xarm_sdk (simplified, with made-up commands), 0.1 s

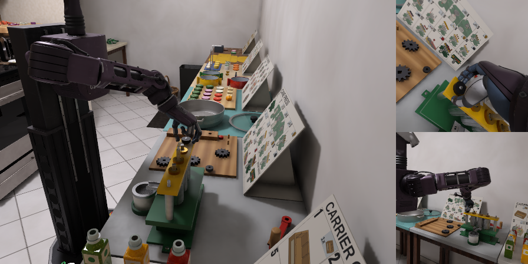R 529 -92 1011, 0 -1 -100, 95 30 -1, 37, tips 12 14 104, 20 64 105, 5 64 105, -8 34 56, -18 33 48. Base. Camera 863 -798 1408, -35 83 -43, 92 39 2
arm.set_servo_cartesian([528.8, -92.2, 1010.6, -179.7, 0.5, 107.8])
arm.set_gripper_position(394)
arm.move_thumb(12.2, 14.1, 104.1)
arm.move_index(20.3, 64.1, 105.1)
arm.move_middle(5.3, 64.0, 105.2)
arm.move_ring(-8.0, 33.5, 55.6)
arm.move_little(-18.1, 33.1, 48.4)
base.move(0.0, 0.0, 0.0)

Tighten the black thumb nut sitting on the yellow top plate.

arm.set_servo_cartesian([529.3, -92.6, 1010.4, -180.0, 0.0, 128.6])
arm.set_gripper_position(396)
arm.move_thumb(12.2, 13.4, 104.2)
arm.move_index(20.3, 64.8, 105.0)
arm.move_ring(-8.0, 33.6, 55.8)
arm.move_little(-18.1, 33.1, 49.6)
